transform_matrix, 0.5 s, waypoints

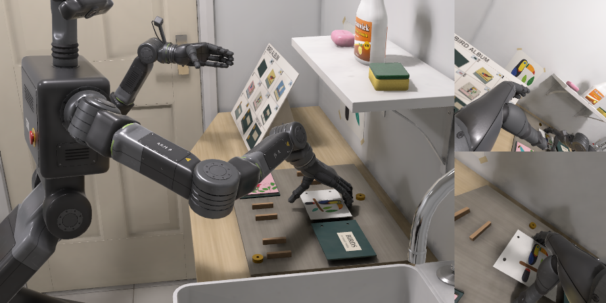R 574 -337 808, -3 12 -99, 94 -32 -7, 96, tips 15 -25 115, 21 120 116, 4 120 117, -13 120 113, -28 117 92. L 483 99 1098, 17 -97 -18, -98 -15 -9, 96, tips 15 12 123, 21 -106 124, 4 -106 125, -13 -107 122, -28 -104 102. Base. Camera -217 -1505 1560, 38 83 -40, 90 -43 -3
right matrix: 0.326 0.945 -0.033 0.574 0.940 -0.320 0.122 -0.337 0.104 -0.071 -0.992 0.808; gripper: 0.096; thumb: 0.015 -0.025 0.115; index: 0.021 0.120 0.116; middle: 0.004 0.120 0.117; ring: -0.013 0.120 0.113; little: -0.028 0.117 0.092
left matrix: -0.064 -0.984 0.167 0.483 -0.193 -0.152 -0.969 0.099 0.979 -0.095 -0.180 1.098; gripper: 0.096; thumb: 0.015 0.012 0.123; index: 0.021 -0.106 0.124; middle: 0.004 -0.106 0.125; ring: -0.013 -0.107 0.122; little: -0.028 -0.104 0.102
base: 0.000 0.000 0.000

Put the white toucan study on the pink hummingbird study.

right matrix: 0.326 0.945 -0.032 0.575 0.939 -0.320 0.122 -0.337 0.105 -0.070 -0.992 0.805; thumb: 0.014 -0.020 0.119; index: 0.022 0.120 0.116; middle: 0.004 0.121 0.117; ring: -0.013 0.120 0.114; little: -0.028 0.118 0.091
left matrix: -0.065 -0.984 0.167 0.483 -0.192 -0.152 -0.970 0.099 0.979 -0.095 -0.179 1.099
